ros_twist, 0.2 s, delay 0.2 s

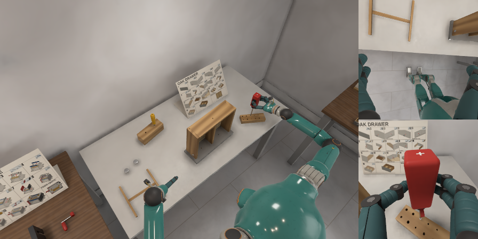R 581 -559 204, 95 0 -31, 1 -100 4, 34, tips 0 -23 143, 12 29 147, -12 29 148. L 419 332 322, 28 -29 -92, 4 -95 31, 126, tips 0 92 135, 12 -90 136, -12 -91 136. Base. Camera 59 486 1403, 48 -36 -80, -61 -79 -2

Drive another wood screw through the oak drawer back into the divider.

right_twist: {linear: {x: 0.000, y: -0.001, z: 0.058}, angular: {x: 0.00, y: 0.00, z: 0.00}}
right_gripper: {position: 0.019}
right_thumb: {thumb_x: 0.000, thumb_y: 0.000, thumb_z: 0.000}
right_index: {index_x: 0.000, index_y: 0.000, index_z: 0.000}
right_middle: {middle_x: 0.000, middle_y: 0.000, middle_z: 0.000}
left_twist: {linear: {x: 0.000, y: 0.000, z: 0.000}, angular: {x: 0.00, y: 0.00, z: 0.00}}
left_gripper: {position: 0.126}
left_thumb: {thumb_x: 0.000, thumb_y: 0.000, thumb_z: 0.000}
left_index: {index_x: 0.000, index_y: 0.000, index_z: 0.000}
left_middle: {middle_x: 0.000, middle_y: 0.000, middle_z: 0.000}
cmd_vel: {linear: {x: 0.000, y: 0.000}, angular: {z: 0.00}}
